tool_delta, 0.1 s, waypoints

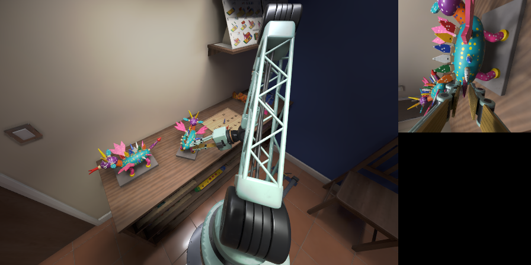R -31 691 575, -86 49 12, 48 87 -13, 21. Camera 832, 0 70 71, 100 0 0

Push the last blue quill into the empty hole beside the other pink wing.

R501500496499500500500
